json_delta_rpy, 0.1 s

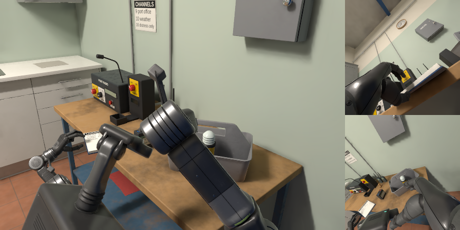R 360 -121 392, 7 86 -50, 99 -11 -5, 96, tips 15 -12 123, 21 106 124, 4 106 125, -13 107 122, -28 104 102. L 389 616 23, 98 1 -21, -21 4 -98, 41, tips 15 -20 124, 24 -76 125, 6 -76 125, -10 -40 66, -21 -39 59. Camera -3 -591 667, 59 71 -39, 77 -64 1

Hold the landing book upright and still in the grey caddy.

{"left": {"position": {"x": -1.4, "y": -1.2, "z": -3.5}, "rotation": {"roll": -0.7, "pitch": -2.7, "yaw": -2.9}, "grip": 0.36}}
